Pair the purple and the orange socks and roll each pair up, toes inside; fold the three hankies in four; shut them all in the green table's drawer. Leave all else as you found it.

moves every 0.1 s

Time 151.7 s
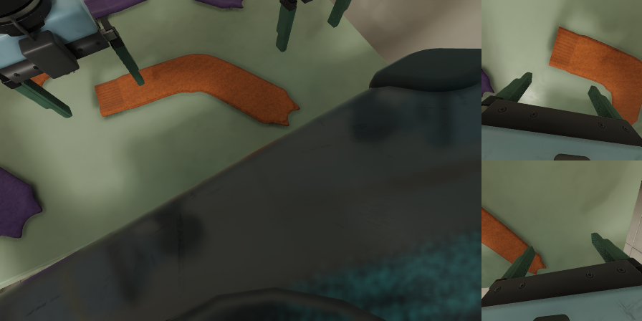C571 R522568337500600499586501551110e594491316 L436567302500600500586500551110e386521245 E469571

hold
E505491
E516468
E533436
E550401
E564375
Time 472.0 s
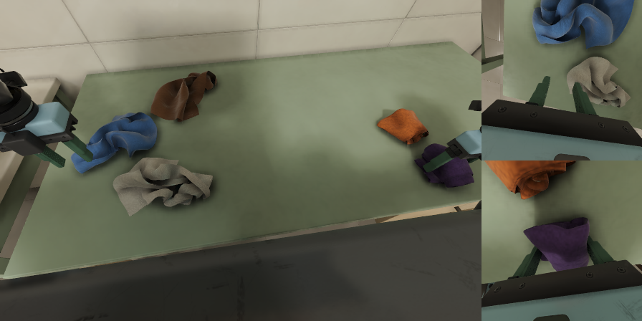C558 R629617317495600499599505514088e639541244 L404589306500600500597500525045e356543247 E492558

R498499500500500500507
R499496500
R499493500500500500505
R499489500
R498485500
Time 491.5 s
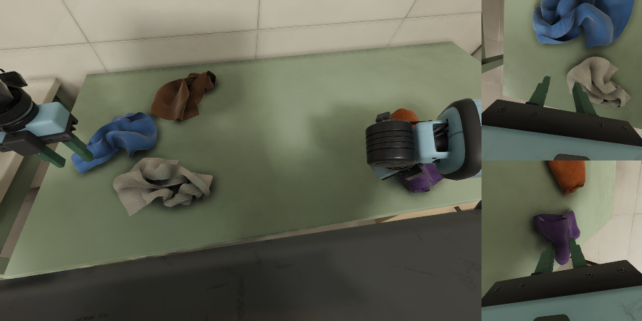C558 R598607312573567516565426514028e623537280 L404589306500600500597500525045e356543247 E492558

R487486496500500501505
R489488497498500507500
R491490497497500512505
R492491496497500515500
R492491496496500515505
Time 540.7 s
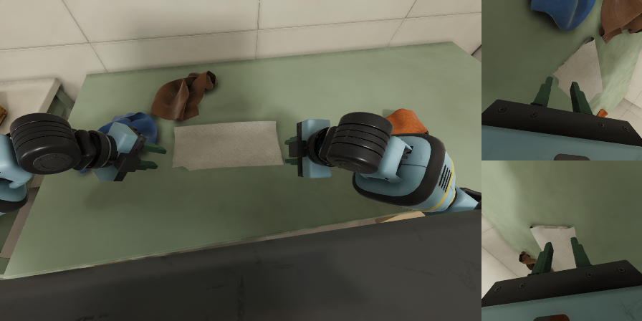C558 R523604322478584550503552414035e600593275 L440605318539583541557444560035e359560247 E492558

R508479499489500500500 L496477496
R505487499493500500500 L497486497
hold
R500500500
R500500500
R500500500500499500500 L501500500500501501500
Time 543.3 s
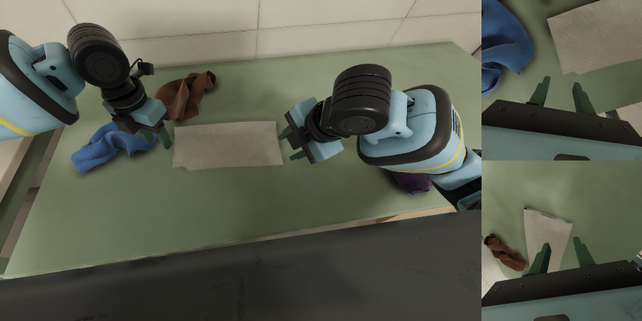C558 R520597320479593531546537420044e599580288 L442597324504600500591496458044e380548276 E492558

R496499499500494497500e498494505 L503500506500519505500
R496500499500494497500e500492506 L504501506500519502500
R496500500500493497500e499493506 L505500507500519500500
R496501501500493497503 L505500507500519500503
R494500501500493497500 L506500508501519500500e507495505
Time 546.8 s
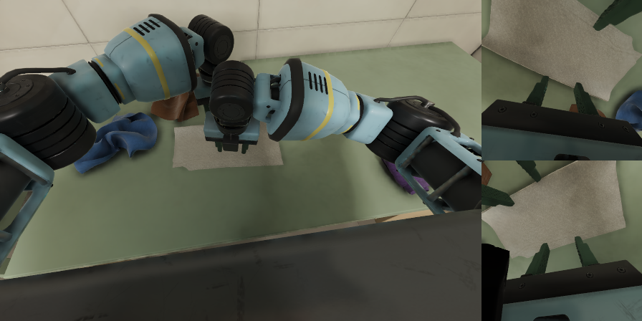C558 R487607325495598518600506494050e564566308 L477606353500600500405500469050e427547295 E492558

R491509501500492496500 L508511501497513499500
R492511501500493497500 L506514501496511499500
R492512501500493497500 L505515500496511499500
R495508500500495498500 L503510500
L501503500499502500500
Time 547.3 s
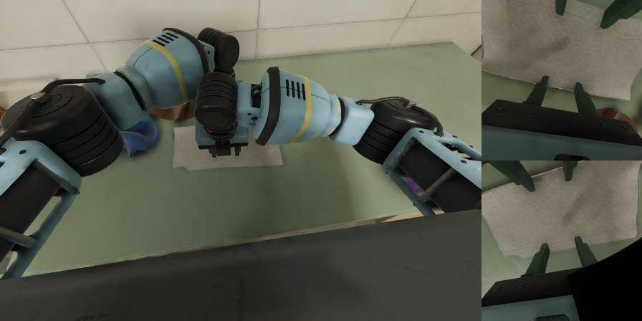C558 R482613326499598517600500508050e558567308 L480613354501600493400500492050e435551294 E492558

hold
hold
R500505500 L499505499
R499511499 L499510498
R499514498500501501500 L499514498501500500500
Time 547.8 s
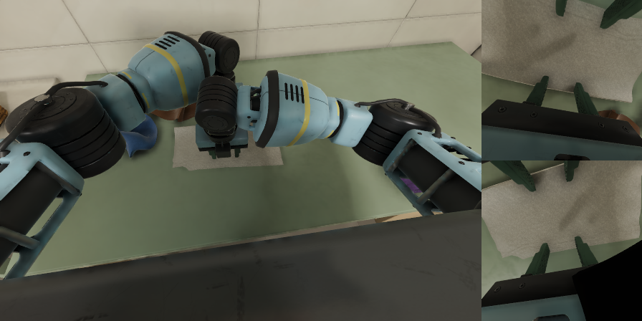C558 R482615326499598517600500508050e558568308 L480615353500600493400500492050e436552294 E492558

R500512498 L500513498
R501508499
L500503500
hold
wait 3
R499501500 L500501500
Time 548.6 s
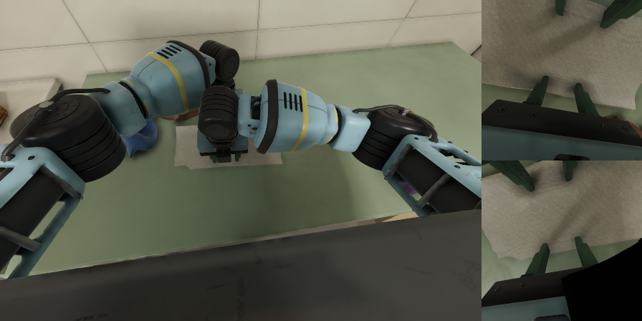C558 R482618325498598517600501507050e559570307 L480618353500600494400500492050e435554294 E492558

R499502501 L500502500
R500503501
hold
R500502500 L500501500
R500503500 L500502499
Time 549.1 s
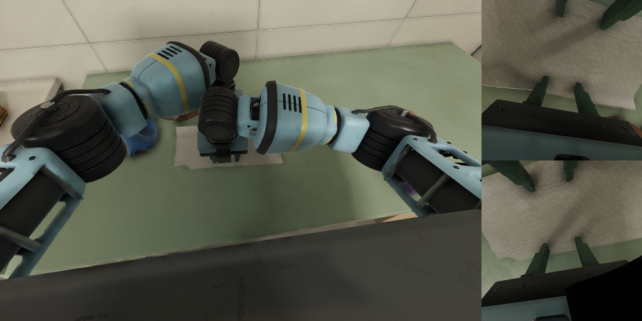C558 R482619325498598517600501507050e559570307 L480619353500600494400500492050e435554294 E492558

R500503500500500500492 L500502500500500500492
R500502501 L500501500
hold
L500502500
R500502500500500500493 L500502500500500500493
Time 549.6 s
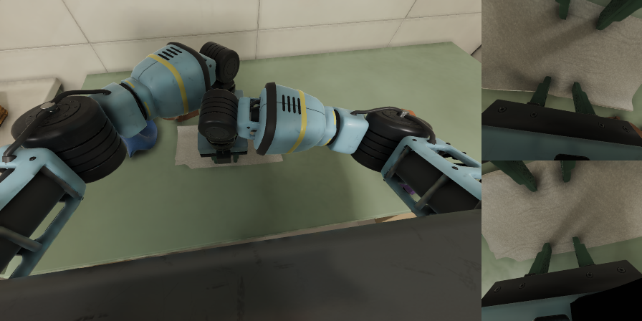C558 R482620325498598517600500507042e559571307 L480619353500600494400500492042e435554294 E492558

hold
R500502500500500500493 L500502500499500500493
hold
R500502500500500500493 L501503500500500500492
hold
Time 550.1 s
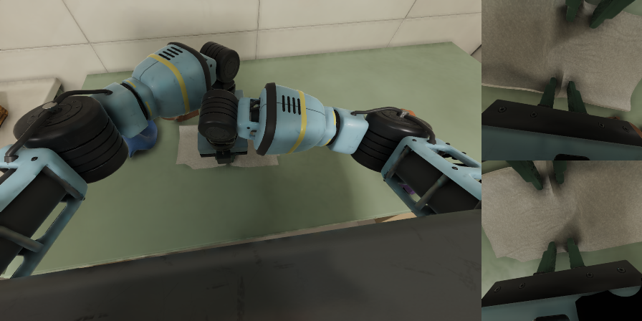C558 R482620326498598518600501507022e559571307 L480619353500600493400499492021e436554294 E492558

R500502500500500500497 L500502500
hold
R500503501500500500495 L500502500500500499493
hold
R500502500499500500494 L500502500500500500494
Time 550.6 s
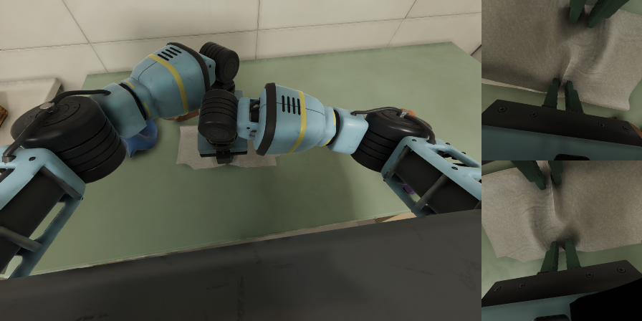C558 R482620326498598518600501507014e559571307 L480619353501600494400500492014e435555294 E492558

hold
R501502500500500500495 L500502500499500500493
hold
R500503500
hold
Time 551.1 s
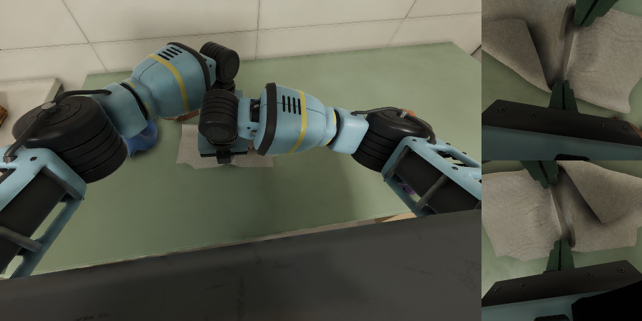C558 R482620326498598518600501507002e559571307 L480619353500600493400500492002e435555294 E492558

hold
L500503500
R500502500
hold
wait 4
R500502500500500500510 L500502500500500500510
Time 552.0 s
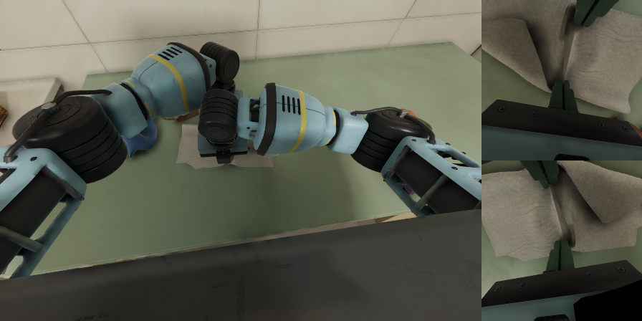C558 R482620326498598518600501507002e559571307 L480619353500600493400500492002e435555294 E492558

R500502500500500500507 L500502500500500500507
hold
hold
L500501500
hold
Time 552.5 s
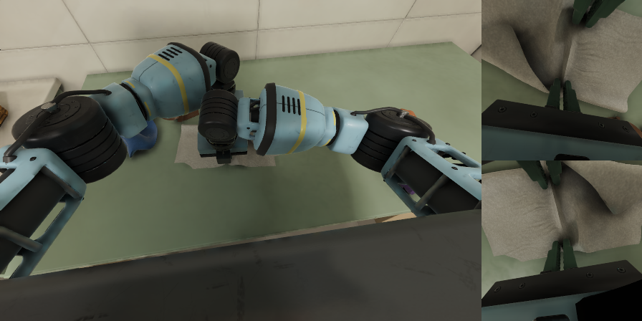C558 R482620326498598518600501507008e559571307 L480619352500600494400500492008e435555294 E492558

hold
hold
hold
hold
hold
R501501500
hold
R500502500
hold
hold
R500501500
hold
hold
hold
hold
R500502500
hold
R500501500
hold
hold
hold
hold
hold
R500502500
hold
R500501500
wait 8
R500502500
hold
R500501500
hold
hold
hold
hold
hold
hold
hold
R500502500500500500507 L500501501500500500507
hold
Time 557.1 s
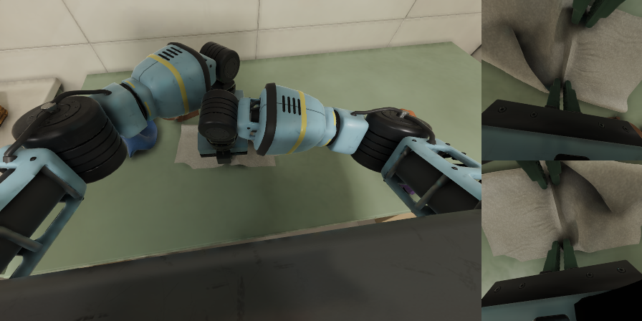C558 R482620326498598518600501507014e559571307 L480619353500600494400500492010e435555294 E492558

R500501500
L499501500
R500501500499500500508 L499502500500500500508
L500501500
L500501500
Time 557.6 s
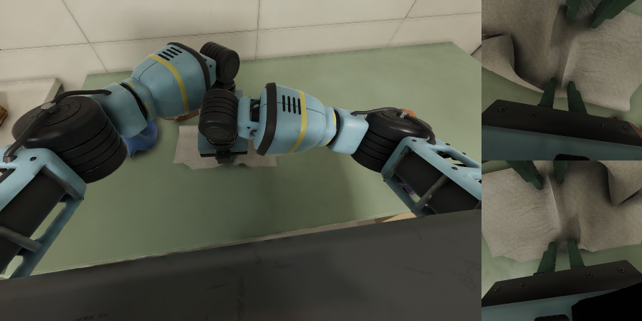C558 R482620325498598517600501507022e559571307 L480619353500600494400500492022e435555294 E492558

hold
hold
hold
hold
R500502500
hold
R500501500
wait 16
L500500500
hold
R500502500 L500501500
hold
R500501500
hold
hold
hold
hold
hold
hold
L500502500
hold
L500501500
hold
hold
hold
hold
hold
hold
hold
hold
hold
hold
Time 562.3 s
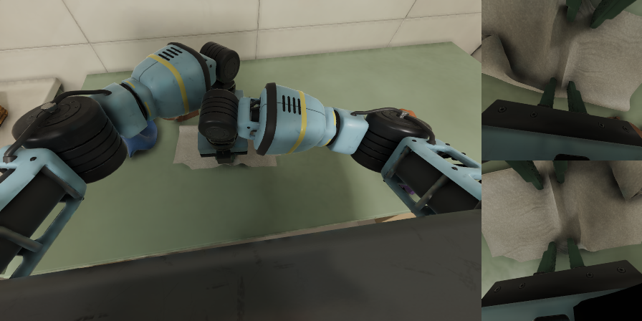C558 R482620325498598517600501507022e559571307 L480619353500600494400500492023e435555294 E492558

R500501500500500500507 L500501500500500500507
hold
hold
L499502500
hold
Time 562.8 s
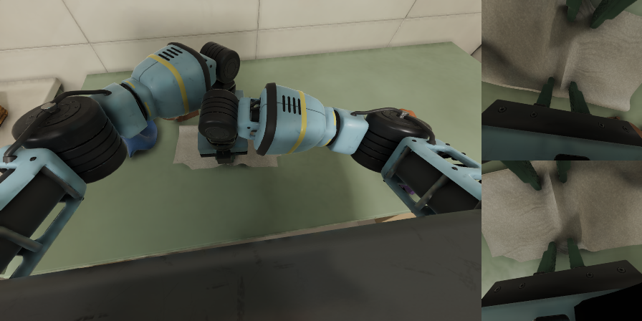C558 R482620325498598517600501507022e559571307 L480619352500600494400500492029e435555294 E492558

R500502501
L500501500
R500501500
R500501500500500499508 L500501500499500500508
hold
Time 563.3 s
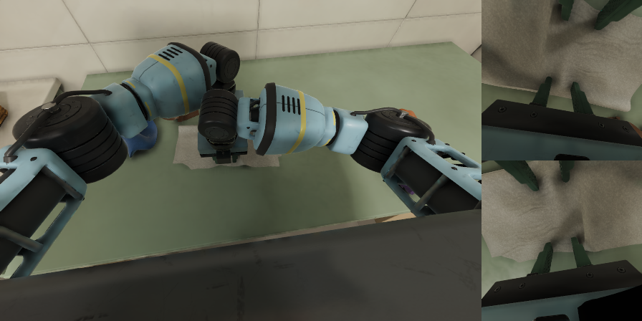C558 R482620325499598517600500507037e559571307 L480619352500600493400500492037e435555294 E492558

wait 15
R500500501
hold
R500501501
R500501500
hold
hold
hold
hold
hold
hold
R500502500
hold
R500501500
R500501500500500500500
hold
hold
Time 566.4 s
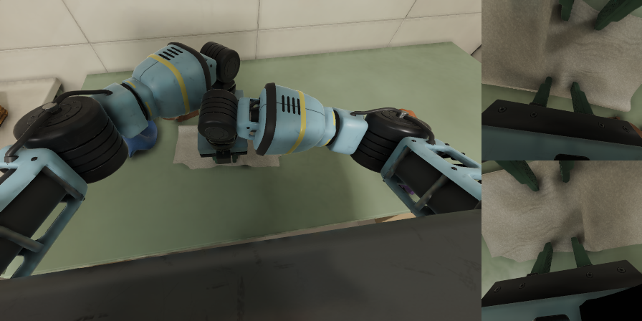C558 R482620325498598517600500507037e559571307 L480619352500600493400500492037e435555294 E492558

hold
hold
hold
hold
R500502501
hold
R500501500
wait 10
R500501500500500500507 L499501501500500500507
hold
L500501500
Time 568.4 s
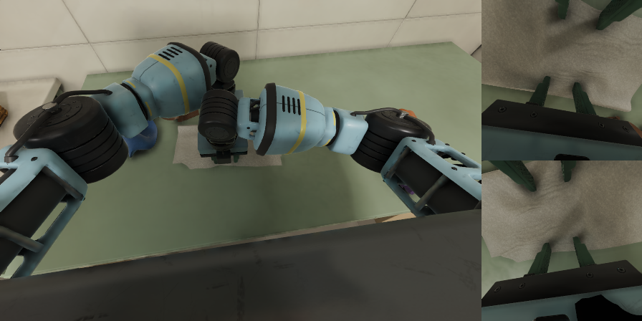C558 R482620325498598518600500507044e559571307 L480619353500600493400500492044e435555294 E492558

hold
R500501501500500500508 L500502500500500500508
hold
L500501500
hold
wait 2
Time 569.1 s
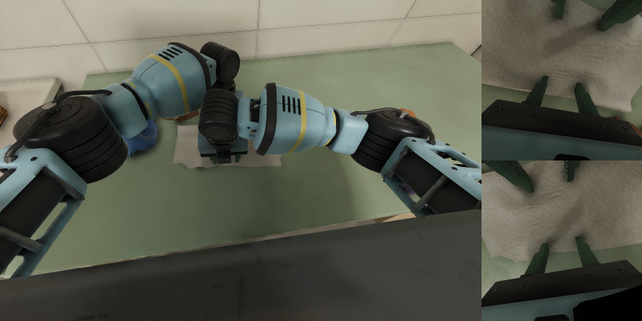C558 R482620325498598517600500507052e559571307 L480619352500600493400500492052e435555294 E492558

R500493500500500500497 L500492500500500500497
R500484500 L500483500
R500481500 L500481501
R500485500500499500500 L499486500500499499500
R501490501500493499500 L498492500500493499500
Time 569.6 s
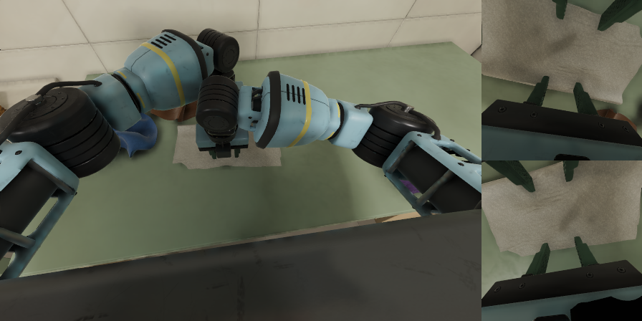C558 R482614325498598517600501508049e559569308 L480612352501600494400500492049e433552295 E492558

R503494503500486499500 L496496500500486500500
R507496506499482499500 L494498499499483500500
R510496509499482499500 L490498499499483500500
R513496512499483499500 L487499499500482500500
R515497513499483499500 L485499499500482500500
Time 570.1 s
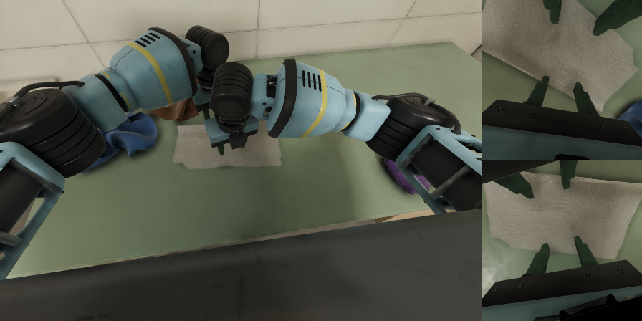C558 R486611329495599515593499537049e564565308 L475611352503600494407500463049e427552294 E492558

R516497514499483499500 L483500499499483499500
R517497515499482499500 L483499499499483499500
R516498515499482499500 L483499498500483500500e480498498
R516499515499483499500 L483499499500483500500
R515499514499483498500 L484500499500482500500
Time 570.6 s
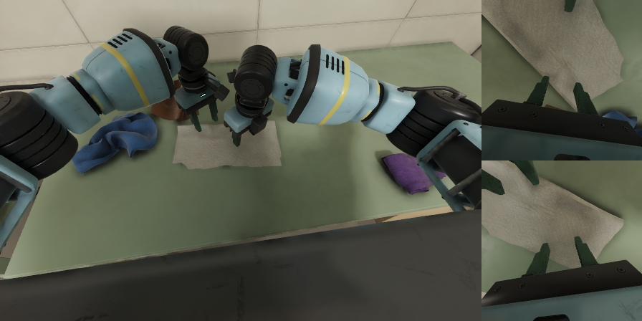C558 R496610338491599511574499567049e573562308 L465610351506600495426501433049e417552293 E492558

R512499513500483498500e509492501 L487501499499483500500
R511500513500482499500e508492501 L488500500499483500500
R510500512499482499500 L489500500500483499500
R509500511499483499500 L489500500500483499500
R508501511499483499500 L489501499499482500500
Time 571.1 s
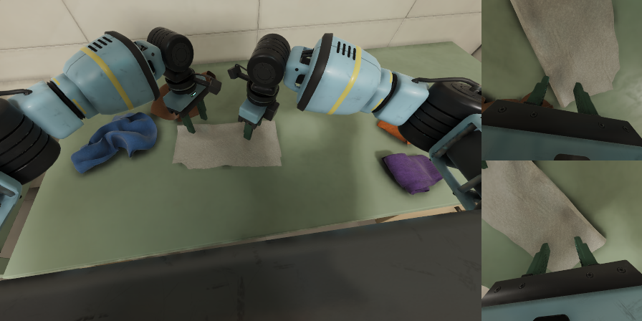C558 R501609344490599507549498587049e576559308 L459610351508600496452501412049e410553291 E492558

R508501512499482499500 L490500500499482500500
R508501512499482499497 L491501500500483500497
R507502511500483499500 L490501500500483500500
R507502511500483499500 L491502500500483500500e491499497
R507502511499483499500 L491502501500483499500e491499497
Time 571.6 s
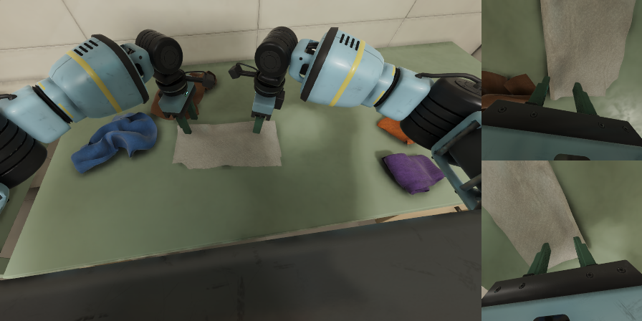C558 R506610351490599503518499598046e576557309 L454611351508600499483500402046e405554290 E492558

R506502512499483499500 L491501501499483499500e492500497
R505503512499482498500 L492502500499483500500
R505503511499483499500 L493501500500484500500
R503501507500490500500 L495501500500490500500
hold
